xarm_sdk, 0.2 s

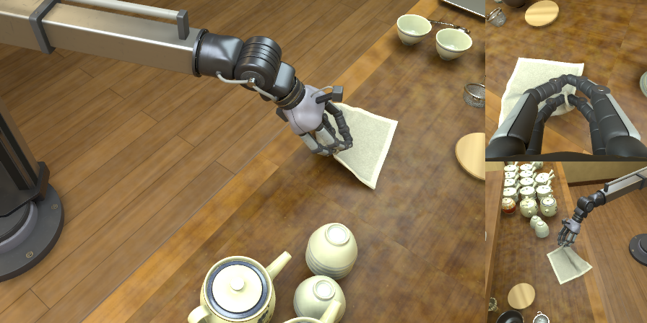R 439 1105 84, 13 66 -74, 94 -31 -11, 0, tips 18 -3 147, 18 6 148, -18 8 148, -18 -8 148. Camera 1017 854 791, -61 6 -79, 9 100 1
arm.set_servo_cartesian([438.8, 1104.7, 84.0, -171.5, -41.9, 66.2])
arm.set_gripper_position(0)
arm.move_thumb(18.4, -2.6, 147.2)
arm.move_index(18.4, 6.4, 148.5)
arm.move_middle(-18.4, 8.3, 147.8)
arm.move_ring(-18.4, -7.9, 148.0)

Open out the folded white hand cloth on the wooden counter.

arm.set_servo_cartesian([439.0, 1104.6, 82.4, -168.1, -40.8, 64.3])
arm.move_thumb(18.4, 21.9, 131.2)
arm.move_index(18.4, -31.1, 122.5)
arm.move_middle(-18.4, -28.2, 123.3)
arm.move_ring(-18.4, 28.6, 123.5)
